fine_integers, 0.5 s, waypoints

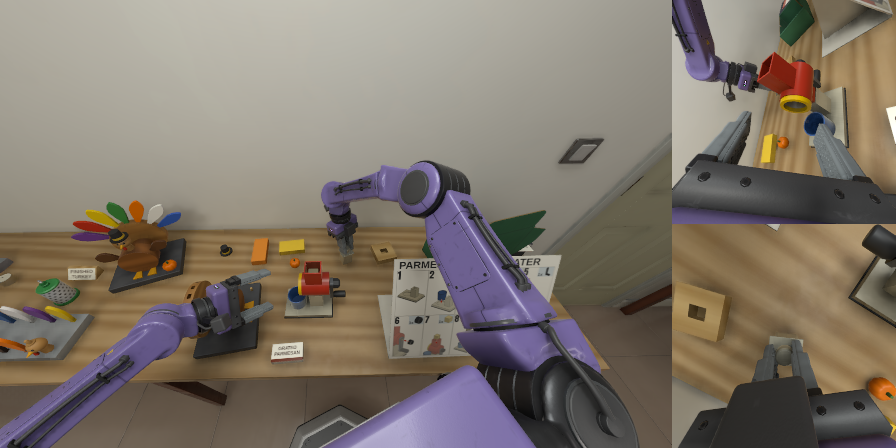R 571 -257 929, -24 -8 -97, -33 94 1, 21. L 447 25 1037, 29 -87 -39, -53 20 -83, 80. Base. Camera 126 -31 1547, 65 -27 -71, -38 -92 0
57077,-25679,92851,4798,-28452,549,2108,44733,2494,103749,9666,-23726,16849,7972,0,0,0

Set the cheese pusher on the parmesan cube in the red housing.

55025,-23035,102423,4789,-28468,551,1630,44712,2492,103763,9657,-23738,16849,7972,0,0,-5
